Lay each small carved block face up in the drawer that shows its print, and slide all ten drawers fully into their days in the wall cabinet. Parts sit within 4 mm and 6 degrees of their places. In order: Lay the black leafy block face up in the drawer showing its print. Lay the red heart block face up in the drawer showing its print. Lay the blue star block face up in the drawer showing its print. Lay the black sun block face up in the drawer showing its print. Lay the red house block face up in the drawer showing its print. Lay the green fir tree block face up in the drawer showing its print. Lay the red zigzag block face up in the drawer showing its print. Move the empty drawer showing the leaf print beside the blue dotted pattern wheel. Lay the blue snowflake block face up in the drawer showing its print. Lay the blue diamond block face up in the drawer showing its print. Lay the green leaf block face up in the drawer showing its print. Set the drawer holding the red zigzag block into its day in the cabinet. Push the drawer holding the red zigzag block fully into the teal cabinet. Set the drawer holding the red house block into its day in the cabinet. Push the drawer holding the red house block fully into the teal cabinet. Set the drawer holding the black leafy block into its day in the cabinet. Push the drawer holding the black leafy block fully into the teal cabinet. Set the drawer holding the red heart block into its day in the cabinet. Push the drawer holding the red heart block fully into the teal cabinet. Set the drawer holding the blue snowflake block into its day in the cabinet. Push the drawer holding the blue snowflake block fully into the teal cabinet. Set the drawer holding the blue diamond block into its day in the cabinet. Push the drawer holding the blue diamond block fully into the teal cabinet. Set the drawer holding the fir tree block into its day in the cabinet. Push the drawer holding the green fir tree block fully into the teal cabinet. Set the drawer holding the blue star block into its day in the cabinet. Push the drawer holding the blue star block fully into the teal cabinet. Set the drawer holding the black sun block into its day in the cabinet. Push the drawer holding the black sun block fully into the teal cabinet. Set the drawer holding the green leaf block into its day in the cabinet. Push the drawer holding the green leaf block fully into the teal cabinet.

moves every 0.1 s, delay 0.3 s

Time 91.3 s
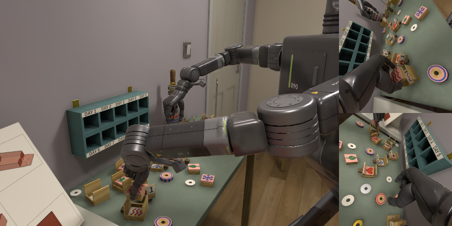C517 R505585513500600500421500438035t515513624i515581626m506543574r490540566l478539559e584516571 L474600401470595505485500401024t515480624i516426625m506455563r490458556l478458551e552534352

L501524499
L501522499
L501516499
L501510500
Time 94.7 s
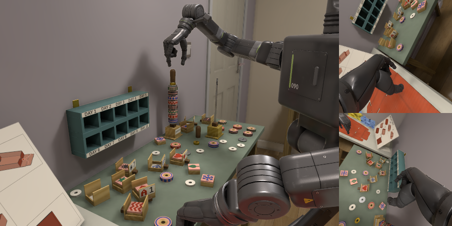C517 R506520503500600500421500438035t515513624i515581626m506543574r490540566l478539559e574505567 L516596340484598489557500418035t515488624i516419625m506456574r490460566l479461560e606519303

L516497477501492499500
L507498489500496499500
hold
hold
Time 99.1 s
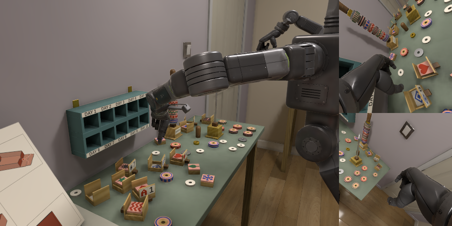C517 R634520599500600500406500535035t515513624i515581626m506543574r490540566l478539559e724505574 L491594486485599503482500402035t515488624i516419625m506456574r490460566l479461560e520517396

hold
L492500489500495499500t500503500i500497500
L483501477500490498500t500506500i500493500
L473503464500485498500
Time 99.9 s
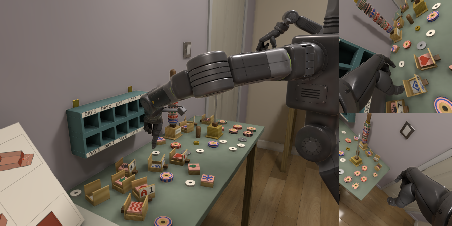C517 R633520599500600500406500535035t515513624i515581626m506543574r490540566l478539559e723505574 L481596473487599500500500400043t515493624i516413625m506456574r490460566l479461560e524517390

L464504453500480497500
L464504453501480497500
L465504453501480497500
L465503453501480498500
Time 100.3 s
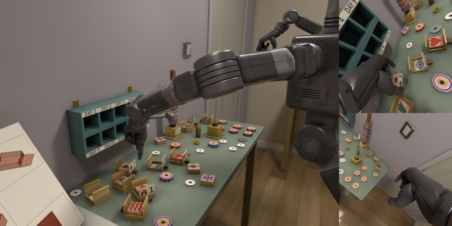C517 R633520599500600500406500535035t515513624i515581626m506543574r490540566l478539559e724505574 L466598454493600498528500404044t515493624i516412625m506456574r490460566l479461560e527516386

L465504453501480498500
L464504453501480498500
L466504455501481498500
L474502466501485498500
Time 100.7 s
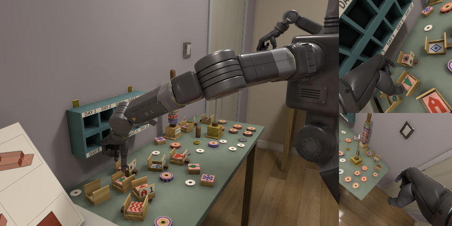C517 R633520599500600500406500535035t515513624i515581626m506543574r490540566l478539559e724505574 L452599435497600499554500416044t515493624i516412625m506456574r490460566l479461560e527517386

L484501478501491499500
L492500490500496500500
hold
hold
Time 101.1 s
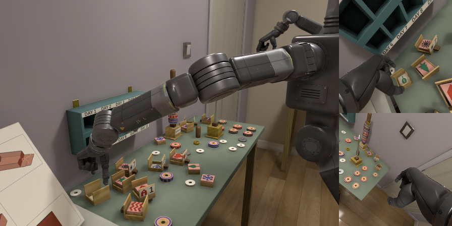C517 R633520599500600500406500535035t515513624i515581626m506543574r490540566l478539559e724505574 L441601421501600500570500429044t515493624i516412625m506456574r490460566l479461560e524519390

hold
hold
hold
hold
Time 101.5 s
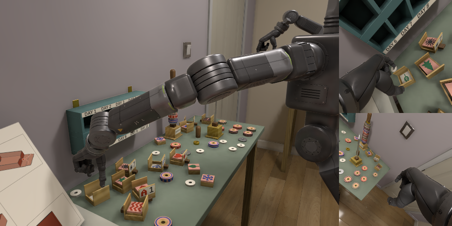C517 R633520599500600500406500535035t515513624i515581626m506543574r490540566l478539559e724505574 L440601420500600500571500429044t515493624i516412625m506456574r490460566l479461560e524519391

L501498501
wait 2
L500499501500499500500
hold
L500503501
L501509501
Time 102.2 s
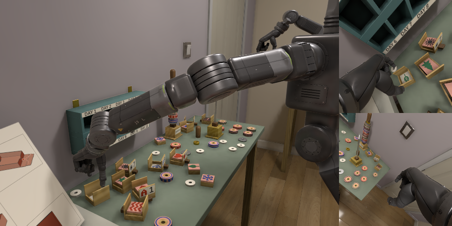C517 R633520599500600500406500535035t515513624i515581626m506543574r490540566l478539559e723505574 L440601420500600500571500430044t515493624i516412625m506456574r490460566l479461560e524519391

L501514501
L500517501
L500516501
L500512501
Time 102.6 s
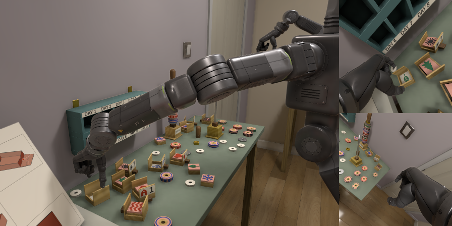C517 R633520599500600500406500535035t515513624i515581626m506543574r490540566l478539559e723505574 L440603420500600500572500430044t515493624i516412625m506456574r490460566l479461560e523521392

L501506500
L501501500
hold
hold
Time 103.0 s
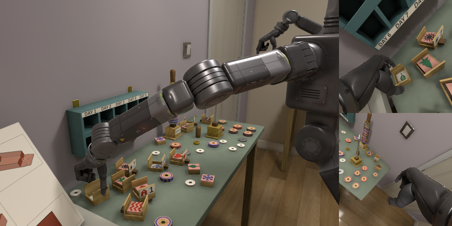C517 R633520599500600500406500535035t515513624i515581626m506543574r490540566l478539559e723505574 L440609420500600500571500430044t515493624i516412625m506456574r490460566l479461560e522523395

hold
Lt500496500i500504500
Lt500494500i500510500
Lt500494500i500512500
Lt500496500i500506500
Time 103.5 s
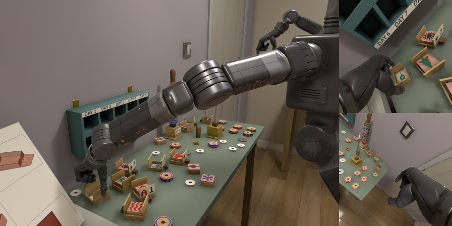C517 R633520599500600500406500535035t515513624i515581626m506543574r490540566l478539559e723505574 L440610420500600500571500430043t515493624i516413625m506456574r490460566l479461560e522523395

Lt500495500
Lt501486499i501511499m500500498r500500498l500499498
L500499501t502477497i502520497m500500497r500500497l501500497
Lt502477496i502522496m500500497l501500497
L501497501t501476496i502524496m500500497r500500497l501499497
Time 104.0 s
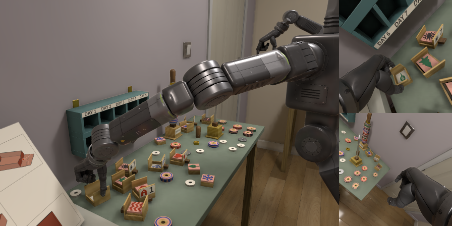C517 R633520599500600500406500535035t515513624i515581626m506543574r490540566l478539559e723505574 L440610420500600500571500430036t515489624i515420625m506456574r490460566l479461559e522523395

L501485501500501500500m500500497r500500497l501500497
L502471502500503500500m500500497l500500498
L507460505500510500500m500500497r500500497l500500498
L512458508500516500500
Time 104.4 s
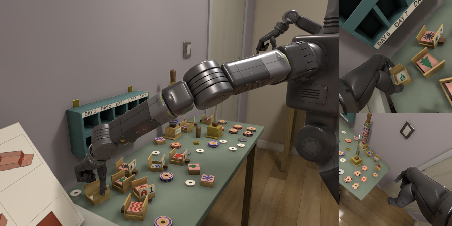C517 R633520599500600500406500535035t515513624i515581626m506543574r490540566l478539559e723505574 L440608420500600500571500430034t515487624i516420625m506456569r491460562l479460555e522522394

L514465510500520500500t502476496i502524495m500500497r499499497l500499498
L514475510500521500500
L514484510500521500500m500500497l500499498
L513489511500520500500
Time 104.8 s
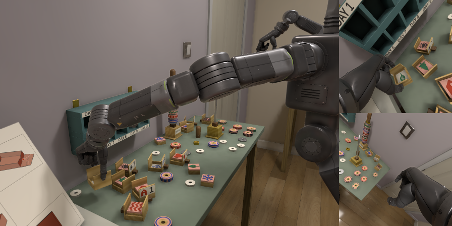C517 R633520599500600500406500535035t515513624i515581626m506543574r490540566l478539559e723505574 L444593423500600500557500418034t515487624i516420625m506456566r490460559l479460553e526517388

L513493511500520499500m500499498r500499499l500499499
L514495511500520499500
L514495510500520500500
L514496510500520500500r500499499
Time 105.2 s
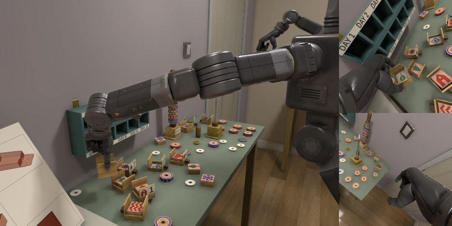C517 R633520599500600500406500535035t515513624i515581626m506543574r490540566l478539559e723505574 L449588426500600500531500405034t515487624i515420625m506456563r490459557l478459551e525517388

L514498510500521499500
L514499511500521499500
L513499510500520500500
L514499510500520500500
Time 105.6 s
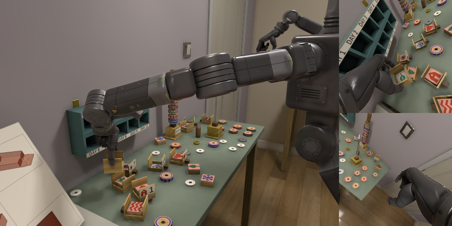C517 R633520599500600500406500535035t515513624i515581626m506543574r490540566l478539559e723505574 L455587430500600500503500400034t515487624i515420625m506455562r490458556l478459551e524518391

L514499510500520500500
L514499510500520499500
L514500510500520500500
L514501510500520500500
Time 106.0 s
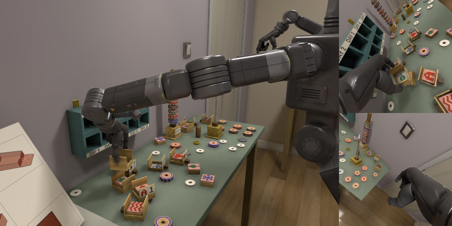C517 R633520599500600500406500535035t515513624i515581626m506543574r490540566l478539559e723505574 L460587434500600500474500403034t515487624i515420625m506455562r490458556l478459551e522519394

L514502510500520500500
L514504510500521499500
L514506510500521499500
L514509511500520500500
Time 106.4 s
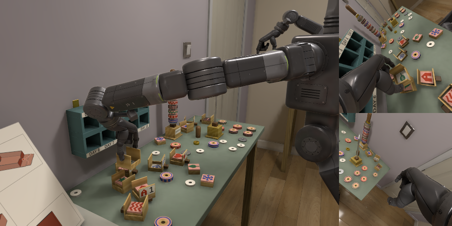C517 R633520599500600500406500535035t515513624i515581626m506543574r490540566l478539559e723505574 L466588438500600500448500414034t515487624i515420625m506455562r490458556l478459551e520520398

L514513510499520500500
L514520510499520500500
L513532509500519500500e493510519
L512540508500517500500
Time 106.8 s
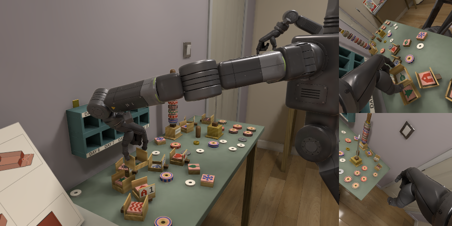C517 R633520599500600500406500535035t515513624i515581626m506543574r490540566l478539559e723505574 L471592442500600500426500433034t515487624i515420625m506455562r490458556l478459551e518522402

L508536506500511500500
L504526503
L501513500
L500504499500500500500
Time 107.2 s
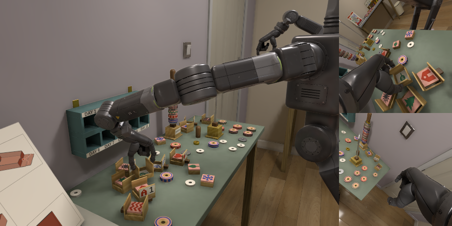C517 R633520599500600500406500535035t515513624i515581626m506543574r490540566l478539559e724505574 L476606445500600500413500451034t515487624i515420625m506455562r490458556l478459551e516527410

L500499500
hold
hold
Lt501488499i501512499
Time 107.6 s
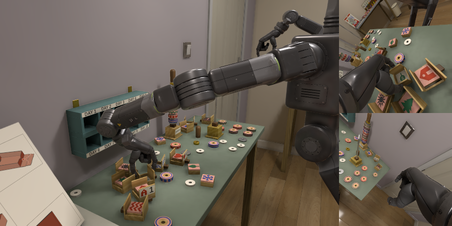C517 R633520599500600500406500535035t515513624i515581626m506543574r490540566l478539559e723505574 L476610445500600500412500452034t515487624i515420625m506455562r490458556l478459551e516529412

Lt499500500i500501500
Lt500501500i500499500
Lt500501500i500499500
Lt500501500i500498500
Lt500502500i500498500
Lt500505500i500494500m500501504r500500503l500500502
Lt500504500i500495500m500501506r500501504l500501503
Li500497500m500499507r500503505l501502506
Lm500500506r500501506
